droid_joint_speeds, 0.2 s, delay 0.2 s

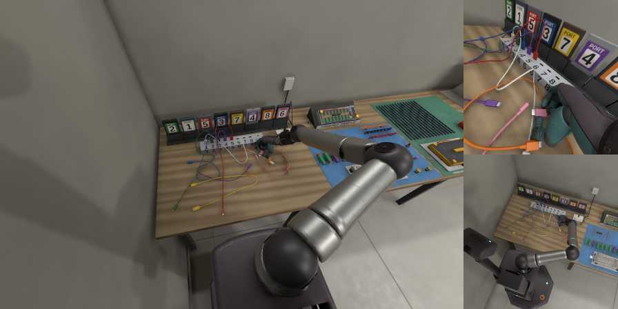R joints 64 78 56 84 -24 35 -44, 567 -126 0, -15 29 -94, 89 45 0, 11, tips 17 29 106, 18 66 107, 7 43 75, -10 40 66, -21 39 60. Torso joints 684. Base. Camera 16 137 762, 60 -12 -79, -19 -98 0

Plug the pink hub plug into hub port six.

[0.00, 0.00, 0.00, 0.00, 0.00, 0.00, 0.00, 0.89, 0.000, 0.000, 0.000, 0.000, 0.000, 0.000, 0.000, 0.000, 0.000, 0.000, 0.000, 0.000, 0.000, 0.000, 0.000, 0.000, 0.000, 0.000, 0.00]
